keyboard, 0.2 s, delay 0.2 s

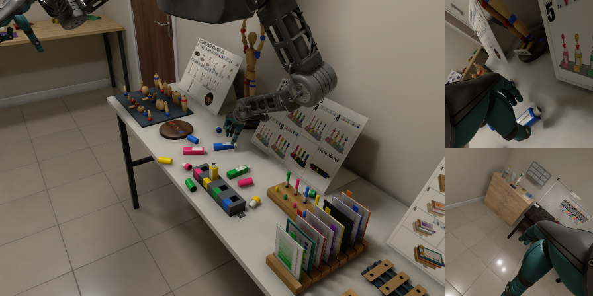R -537 283 889, 0 100 0, -73 0 -68, 96, tips 15 -12 123, 23 106 124, 6 106 125, -10 40 66. L 43 736 1213, -27 96 -5, 18 0 -98, 49, tips 16 -15 124, 23 -79 126, 7 -79 125, -10 -40 66. Base. Camera 1585, 1 54 84, 100 -1 0

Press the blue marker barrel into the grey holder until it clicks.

L> a1 f10 x12 index 0 1 0 middle 0 1 0
